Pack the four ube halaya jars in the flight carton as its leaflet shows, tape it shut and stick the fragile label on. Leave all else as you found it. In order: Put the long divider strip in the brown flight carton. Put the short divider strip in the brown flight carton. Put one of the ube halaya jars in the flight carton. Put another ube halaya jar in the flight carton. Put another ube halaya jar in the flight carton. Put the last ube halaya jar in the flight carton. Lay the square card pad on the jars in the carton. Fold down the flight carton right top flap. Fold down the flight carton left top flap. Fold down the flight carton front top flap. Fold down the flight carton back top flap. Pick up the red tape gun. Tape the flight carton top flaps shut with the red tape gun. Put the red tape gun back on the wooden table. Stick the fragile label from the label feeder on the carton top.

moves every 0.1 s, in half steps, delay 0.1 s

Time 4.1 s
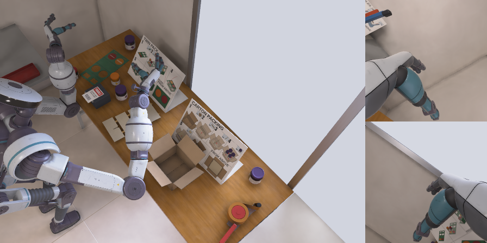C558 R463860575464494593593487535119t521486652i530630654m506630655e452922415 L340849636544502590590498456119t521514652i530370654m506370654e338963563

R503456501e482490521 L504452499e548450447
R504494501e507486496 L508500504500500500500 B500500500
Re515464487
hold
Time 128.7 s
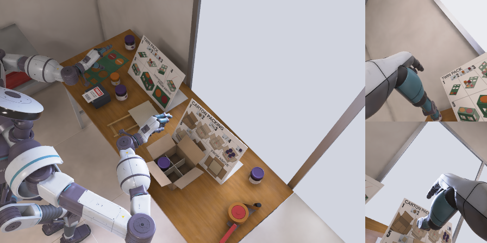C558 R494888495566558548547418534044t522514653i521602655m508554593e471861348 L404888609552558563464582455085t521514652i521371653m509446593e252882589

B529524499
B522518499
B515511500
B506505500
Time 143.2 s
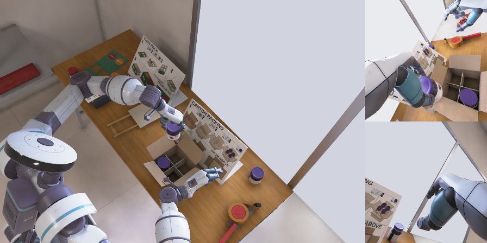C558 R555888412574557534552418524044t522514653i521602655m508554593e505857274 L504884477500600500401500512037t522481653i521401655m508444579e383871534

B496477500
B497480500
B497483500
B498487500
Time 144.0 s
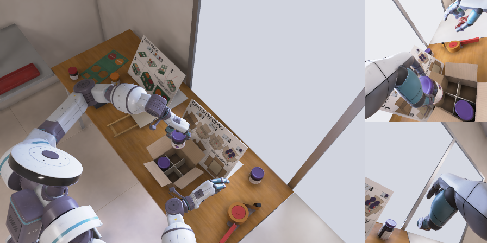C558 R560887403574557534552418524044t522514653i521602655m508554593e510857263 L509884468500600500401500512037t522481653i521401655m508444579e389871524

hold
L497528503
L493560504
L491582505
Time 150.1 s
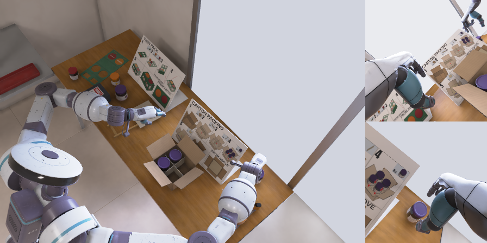C558 R613918443504600503561496579057t521505653i521611655m508554593e532846329 L478894505542584533420552470044t521486653i521398655m508446593e330885527

R524516522492494509500 L446488566509476476500
L443486569509476476500
L440484568511476475500e427488484
L440484568511474475500e434486484
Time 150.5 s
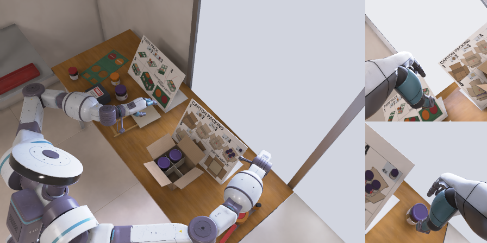C558 R616920446499600500559501581057t521505653i521611655m508554593e532849337 L467891519549574545436566461044t521486653i521398655m508446593e314884524

L443486569510474473500e440488484
L445488571510474473500e446490484
L446488572511474475500e455490485
L454488559508478480500
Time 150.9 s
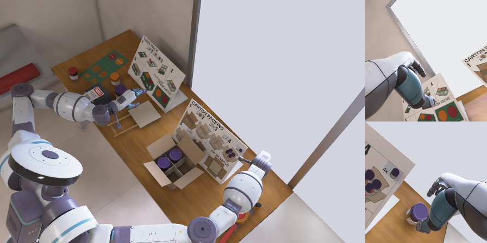C558 R616920446500600500559500581057t521505653i521611655m508554593e532849337 L455887535553561559457579456044t521486653i521398655m508446593e302881521

L475496531505488490500
hold
hold
hold
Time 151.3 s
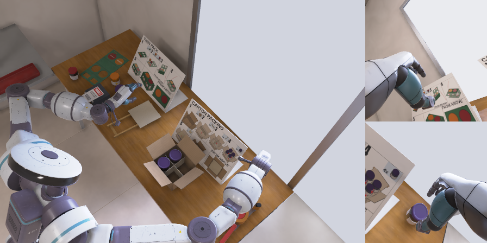C558 R616920446500600500559500581057t521505653i521611655m508554593e531849337 L452886539553557563463582456044t521486653i521398655m508446593e300880520

hold
hold
R498496501
hold
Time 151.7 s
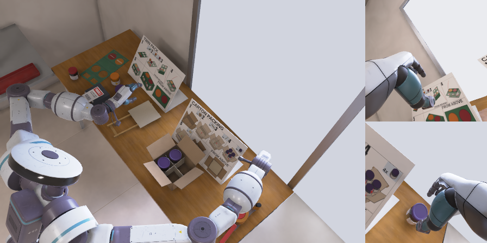C558 R616920446500600500559500581057t521505653i521611655m508554593e532849337 L452886539552557563463582456044t521486653i521398655m508446593e300881520

hold
hold
R506532506
R513560513
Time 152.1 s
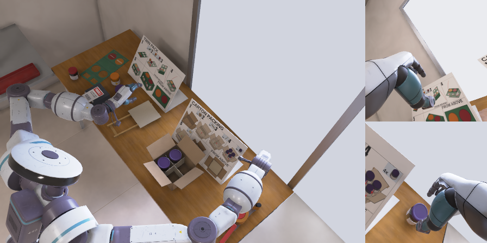C558 R616921446500600500559500581057t521505653i521611655m508554593e531850338 L452886539552557563463582456044t521486653i521398655m508446593e300881520

R511574515
R511562513
R504554505
R501542502e497518511
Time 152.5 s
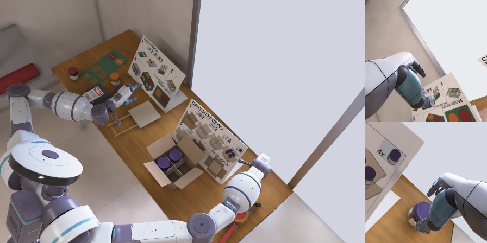C558 R618935449499600499559501581057t521505653i521611655m508554593e531858344 L452886539552558563463582456044t521486653i521398655m508446593e300881520

R499526498
R500508500
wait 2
Rt500504500i500497500
Rt500506500i500495500
hold
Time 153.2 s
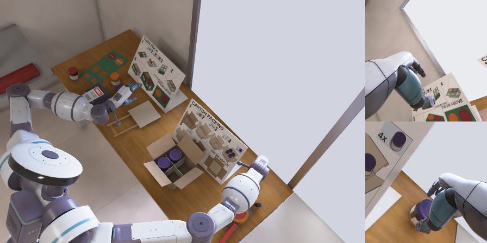C558 R618939449500600500559501581055t521507653i521609655m508554593e531859344 L452886539552557563463582456044t521486653i521398655m508446593e300881520

Rt500505500i500495500
Rt500504500i500495500
Rt500504500i500495500
Rt500504500i500495500
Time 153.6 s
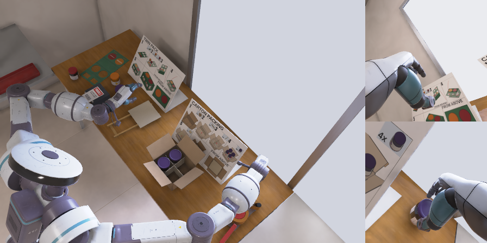C558 R618939449500600500559500581045t521513653i521603655m508554593e531859344 L452886539552557563463582456044t521486653i521398655m508446593e300881520

Rt500504500i500495500
Rt500504500i500501500
Rt500504500i500501500
Rt500504500
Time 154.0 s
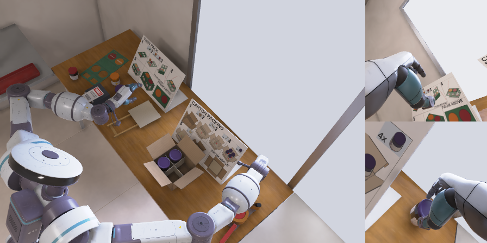C558 R618939449500600500559500581039t521519653i521603655m508554593e531859344 L452886539552557563463582456044t521486653i521398655m508446593e300881520

Rt500504500
Rt500504500i501494500
Rt501517497i502481498m500500497
Rt502529494i504468495m500499496
Rt502533492i504466493
Rt502534492i504465493m500500496
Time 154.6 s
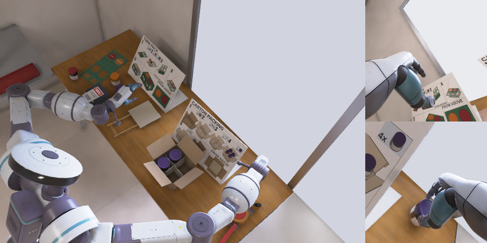C558 R618938449500600500559500581033t522522653i522598655m508554589e531859344 L452886539552557563463582456044t521486653i521398655m508446593e300881520

Rm500500496
Rm500500496
Rt501514497i502489497m500500496
Rt500513497i502489497m500500496
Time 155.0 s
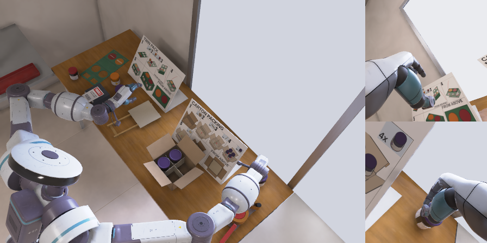C558 R618939449500600500559501581000t525551647i526567649m509554585e531859344 L452886539552557563463582456044t521486653i521398655m508446593e300881520

Rt500514496i502487496m500500496
Rt497484505i497513505m500500510
Rt497487505i498510505
Rt497491505i498507504m500501510
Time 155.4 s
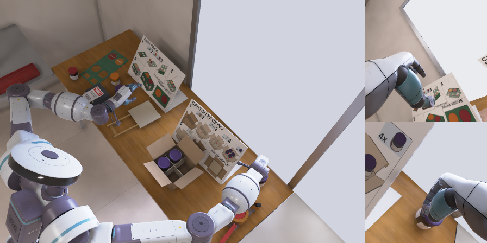C558 R618938449500600500559500580000t523544651i524575654m509553590e531859344 L452886539552557563463582456044t521486653i521398655m508446593e300881520

Rt499500502i500499501
Rt499504501i501495500
Rt499506500i501495500
Ri500495500
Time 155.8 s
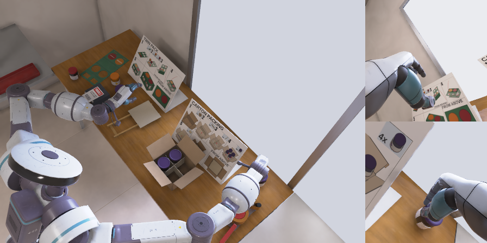C558 R618938448500600500559501580000t522544654i524573655m509554593e531859344 L452886539552557563463582456044t521486653i521398655m508446593e300881520

Rt499506499i500495500
R503500501t499497499i500502500
R502496499t499492499i499508499
R502490499t498486499i498512499
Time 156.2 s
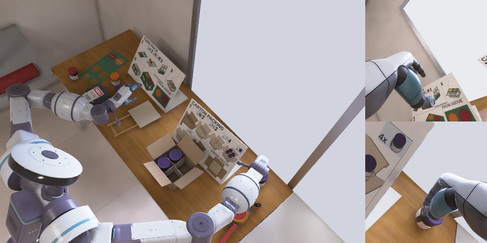C558 R618938449500600500559501581000t522544653i524572655m509554593e531859344 L452886539552557563463582456044t521486653i521398655m508446593e300881520

R500484500t499484499i499512500
R500480500t500488500i499511500
R500480500t501490500i499510500
R500482500t500491501i498511500
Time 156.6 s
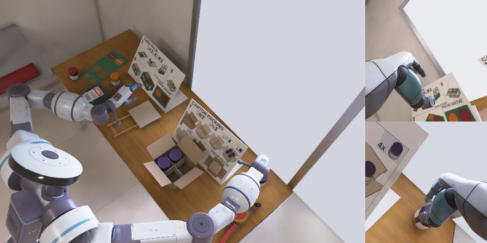C558 R618934449500600500559500581022t521528653i523587654m509554593e531857343 L452886539552557563463582456044t521486653i521398655m508446593e300881520

R500482500t500490500i499511500
R500482500t500489500i499511500
Rt500489500i500511500
Rt500488500i500511500
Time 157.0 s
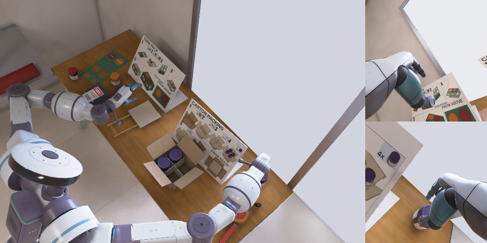C558 R618931449500600500559500581041t521516653i521600655m509554593e531856343 L452886539552557563463582456044t521486653i521398655m508446593e300881520

Rt500489500i500510500
Rt500493500
hold
hold
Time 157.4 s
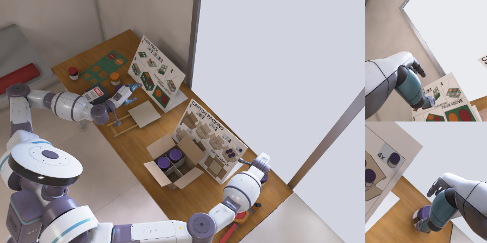C558 R618931449500600500559500581056t521505653i521610655m509554593e531856343 L452886539552557563463582456044t521486653i521398655m508446593e300881520

R506494494
R517486486
R525482481
R527482481
R518488486
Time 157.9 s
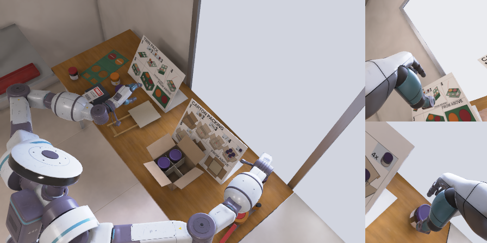C558 R622928446500600500559500581057t521505653i521610655m509554593e531856343 L452886539552557563463582456044t521486653i521398655m508446593e300881520

R508494493 L500500500
hold
hold
R503518501
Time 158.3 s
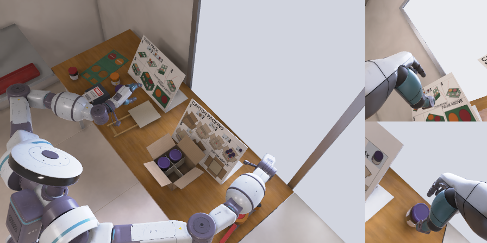C558 R624927444500600500559500581057t521505653i521610655m509554593e531856343 L452886539552557563463582456044t521486653i521398655m508446593e300881520

R503536501e497512509
R503546501
R503540501
R500538500
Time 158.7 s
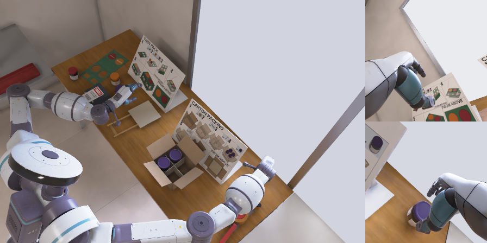C558 R624935445499600500559501581057t521505653i521610655m509554593e530859345 L452886539552557563463582456044t521486653i521398655m508446593e300881520

R500532500
R500520500
hold
hold
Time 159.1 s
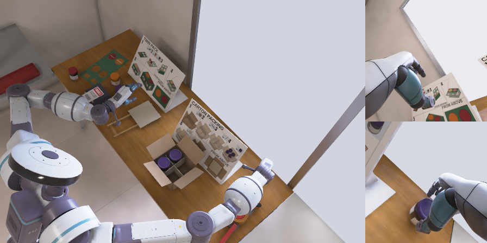C558 R624940445500600500559501581057t521505653i521610655m509554593e530862346 L452886539552557563463582456044t521486653i521398655m508446593e300881520

hold
Rt500504500i500498500
Rt500507500i500495500
Ri500495500
Rt500506500i500495500
Rt500505500i500495500
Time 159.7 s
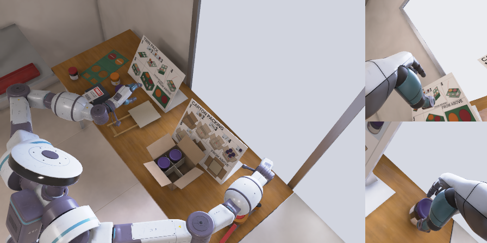C558 R624940445500600500559500581048t521511653i521606655m509554593e530862346 L452886539552557563463582456044t521486653i521398655m508446593e300881520

Rt500505500i500495500
Rt500504500i500495500
Rt500504500i500499500
Rt501504500i501494500m500500499
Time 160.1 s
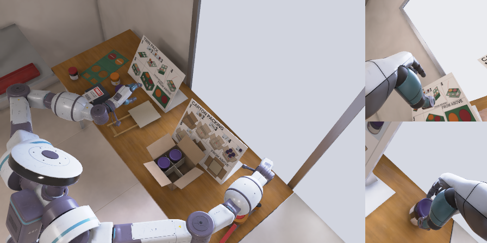C558 R624939445500600500559500581041t521516653i521602655m509554593e530862346 L452886539552557563463582456044t521486653i521398655m508446593e300881520

Rt501517498i502482498m500500496
Rt502530495i503469495
Rt502533493i504466493m500500496
Rt503535493i505465493m500500496
Ri505465493m500500496
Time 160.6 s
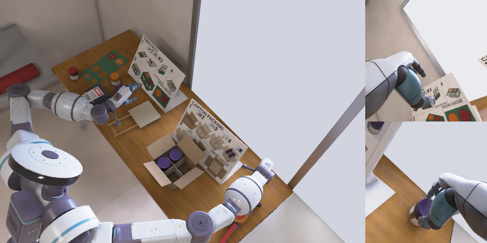C558 R624940445500600500559500581038t521518653i522599654m509554588e530862346 L452886539552557563463582456044t521486653i521398655m508446593e300881520

Rm500500496
Rm500500496
hold
R500496500m500500496 L499494503t500502500i500498500
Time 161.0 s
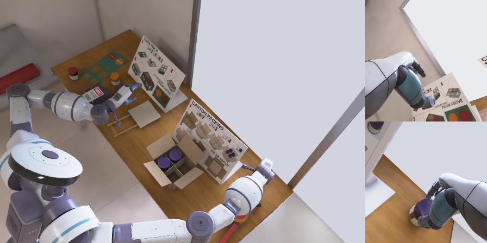C558 R624940445500600500559501581038t521518653i522599655m509555583e530862346 L452886539552557563463582456044t521486653i521398655m508446593e300881520

R499472498 L490462516495510510500t500506500i500495500
R494442496 L483428531492520520500t500509500i500492500
R473416490502498499500m500501498e508444447 L474408538489524525500i500493500
R449412479500494500500e509442425 L470416537487526525500
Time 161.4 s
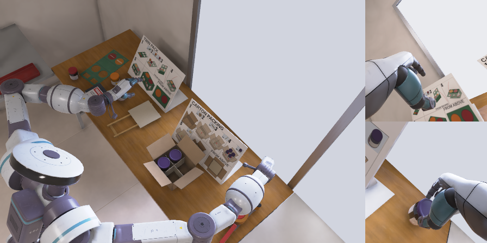C558 R622931444500600500559500581038t521518653i522599655m509555580e531856341 L450876544551566555449575457055t521493653i521391655m508446593e293867520

R435412469500490500500e506442408 L469436540487526525500
R428416467500490500500e501448407 L470466543487526525500
R426418467501490502500e497452413 L469500548489526525500
R424418468501488502500e492458418 L469528552488526523500
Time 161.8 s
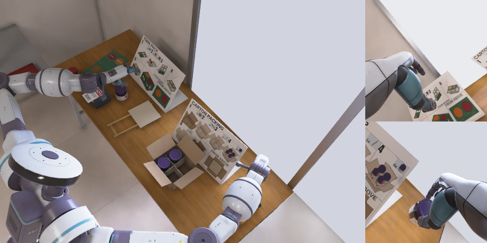C558 R608914437501600500553499584039t521518653i522599655m509556579e531845322 L444869552546579541429560463057t521495653i521389655m508446593e284855517

R424418468499488503500e488460424 L467554553487526523500
R423416470499490503500e486462431 L466564555487526523500
R418428474499490504500e486472437 L467574553489526525500
R415438479501488502500 L467576555489526525500
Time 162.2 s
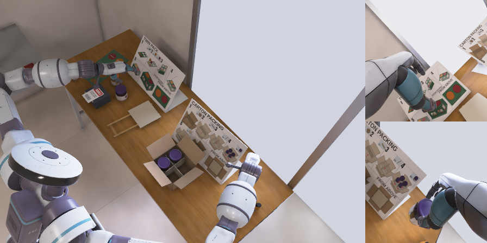C558 R592898431501600500547499588039t521518653i522598655m509556579e528838306 L437882563537589526414544474057t521495653i521389655m508446593e282853516

R411450485499488503500 L469580552488526527500
R406456491499488503500e488482456 L469576552488526527500
R399468495499490503500e486480464 L469578552490526527500
R393480501499490503500e490490470 L469578552489526525500
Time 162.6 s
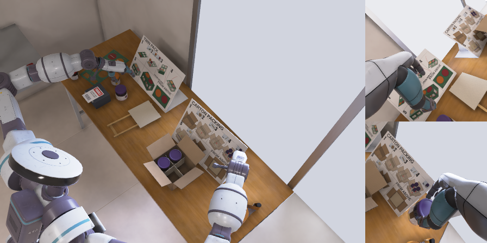C558 R570889429501600500539500592039t521518653i522598655m509556579e526834297 L429901575522597512403523491057t521495653i521389655m508446593e288858519

R390486504501488502500e491496473 L471578552489524525500
R387494508501488502500e493496479 L471578552490524527500
R387496509499490503500e494490489 L471578552490524528500
R385498510499490503500e496492495 L471572547490524527500e571540523
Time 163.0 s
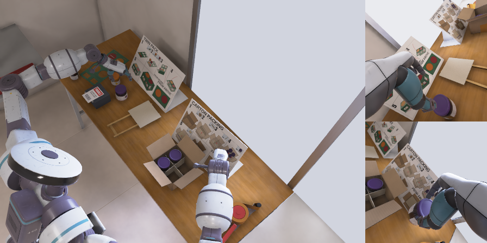C558 R550888430501600500533500594039t521518653i522598655m509556579e524833292 L423915584508600503400508505057t521495653i521389655m508446593e300867524

R385498510499488503500e499498496 L482548529493514517500
R386492512501488502500e499492498 L494510515
R390500511501488502500e502494508 L497500499501500504500
R399502514501488502500e504492520
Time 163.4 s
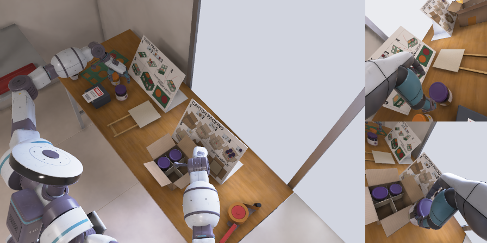C558 R526889433500600500525500597039t521518653i522598655m509556579e524832292 L421921588501600499401501512057t521495653i521389655m508446593e307870525

R422516525500490500500e509498529
R448530540500490500500e514504542
R480546555499488503500e517506560 L501500504
R504562564499488503500e520514569
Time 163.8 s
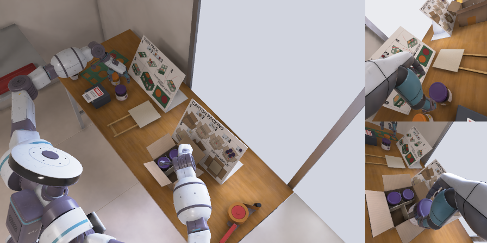C558 R515897442500600499516501599039t522518653i522598655m509556579e527832301 L421921588500600500401500511057t521495653i521389655m508446593e307870526

R519570572500490500500e519522576
R523568570502490499500e517532570
R517540547e509520547
R507514516e503510516
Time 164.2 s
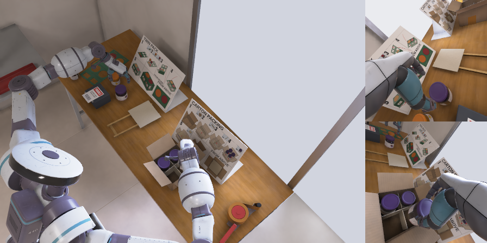C558 R519909454499600499511501599039t521518653i522598655m509556579e530837315 L421922588500600500401500511057t521495653i521389655m508446593e307870526

hold
hold
hold
hold
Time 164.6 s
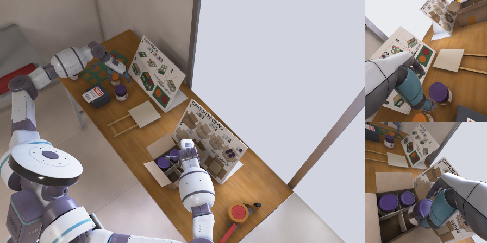C558 R519908453500600500511500599039t521518653i522598655m509556579e530838315 L421921588500600500401500511057t521495653i521389655m508446593e307870526

R501498502
R501498502 L499502503
hold
hold
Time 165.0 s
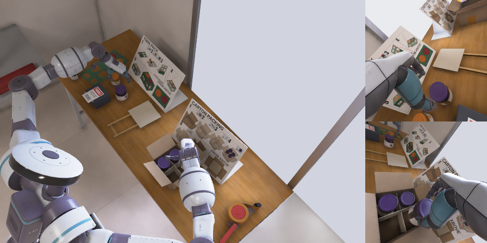C558 R519909454500600500511500599039t521518653i522598655m509556579e530838315 L421921588500600500401500511057t521495653i521389655m508446593e307871526

hold
R494504502500500494500
R489516504500498487500
R489530504e502506512
R494542502501500496500e501510510
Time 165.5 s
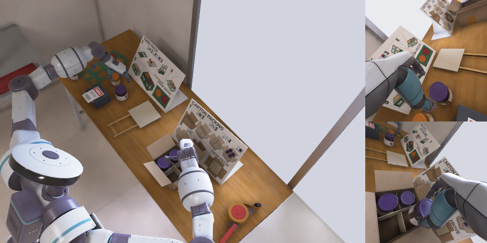C558 R518911454505600500510500599039t522518653i522598655m509556579e530838317 L421921588500600500401500511057t521495653i521389655m508446593e307871526

R500548500
R500552500
R500558500
R500558500
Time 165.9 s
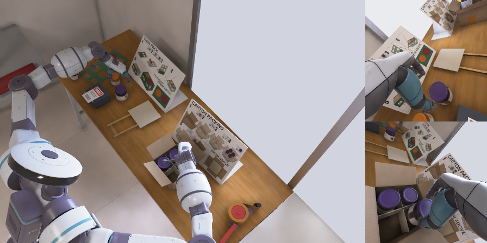C558 R518924455505600500511499599039t522518653i522598655m509556579e531844318 L421922588500600500401500511057t521495653i521389655m508446593e307870525

R498558501e502526512
R497556499e501526510
R498544501e501520510
R500528500
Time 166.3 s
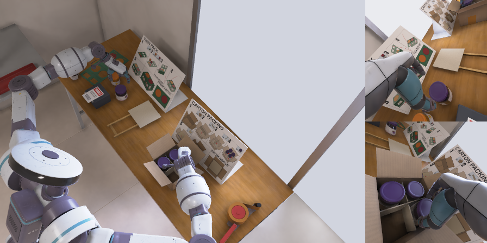C558 R518935455505600500511500599039t522518653i522598655m509556579e531849320 L421922588500600500401500511057t521495653i521389655m508446593e307870526

R499514498 L499500498
R499502498
hold
hold
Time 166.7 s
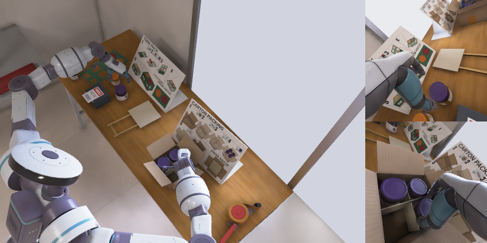C558 R518938455506600500511499599039t521518653i522599655m509556579e531850320 L420921588500600500401500511057t521495653i521389655m508446593e307870526

R502504499t503527495i503474495
Rt501509499i501491499
R499504498t500499500i500501500
hold
Rt500498500
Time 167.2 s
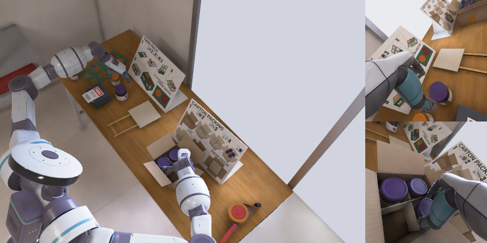C558 R518938455506600500511499599041t521517653i522602654m509556579e531850320 L421921588500600500401500511057t521495653i521389655m508446593e307870526

Ri500499500
Rt500497500i500501500
hold
Ri500501500
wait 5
Ri501499500
hold
hold
L499530503
